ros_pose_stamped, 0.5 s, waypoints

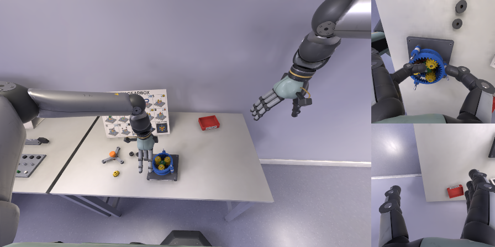R 528 -326 396, 0 0 -100, 0 100 0, 126, tips 0 -75 145, 23 74 147, 0 74 147, -23 74 147. L 502 189 130, -3 0 -100, 100 -1 -3, 32, tips 0 30 129, 23 -100 132, 0 -20 131, -23 -102 129. Base. Camera 136 1 749, 68 2 -73, 2 -100 0
right_pose: {position: {x: 0.5281, y: -0.3261, z: 0.3962}, orientation: {x: 0.000, y: -1.000, z: 0.000, w: 0.001}}
right_gripper: {position: 0.1261}
right_thumb: {thumb_x: 0.0000, thumb_y: -0.0753, thumb_z: 0.1451}
right_index: {index_x: 0.0230, index_y: 0.0737, index_z: 0.1467}
right_middle: {middle_x: 0.0000, middle_y: 0.0737, middle_z: 0.1467}
right_ring: {ring_x: -0.0230, ring_y: 0.0737, ring_z: 0.1467}
left_pose: {position: {x: 0.5021, y: 0.1894, z: 0.1302}, orientation: {x: -0.710, y: -0.704, z: 0.008, w: 0.011}}
left_gripper: {position: 0.0324}
left_thumb: {thumb_x: 0.0000, thumb_y: 0.0305, thumb_z: 0.1288}
left_index: {index_x: 0.0230, index_y: -0.0997, index_z: 0.1318}
left_middle: {middle_x: 0.0000, middle_y: -0.0197, middle_z: 0.1307}
left_ring: {ring_x: -0.0230, ring_y: -0.1022, ring_z: 0.1289}
base: {forward: 0.0000, left: 0.0000, turn_left: 0.000}

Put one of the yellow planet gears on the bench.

right_pose: {position: {x: 0.5282, y: -0.3263, z: 0.3962}, orientation: {x: 0.000, y: -1.000, z: 0.001, w: 0.001}}
right_index: {index_x: 0.0230, index_y: 0.0736, index_z: 0.1468}
right_middle: {middle_x: 0.0000, middle_y: 0.0736, middle_z: 0.1468}
left_pose: {position: {x: 0.4976, y: 0.1603, z: 0.1174}, orientation: {x: -0.710, y: -0.704, z: 0.009, w: 0.010}}
left_gripper: {position: 0.0211}
left_thumb: {thumb_x: 0.0000, thumb_y: 0.0203, thumb_z: 0.1292}
left_index: {index_x: 0.0230, index_y: -0.1025, index_z: 0.1291}
left_middle: {middle_x: 0.0000, middle_y: -0.0179, middle_z: 0.1306}
left_ring: {ring_x: -0.0230, ring_y: -0.1018, ring_z: 0.1294}
base: {forward: -0.0001, left: 0.0001, turn_left: 0.000}
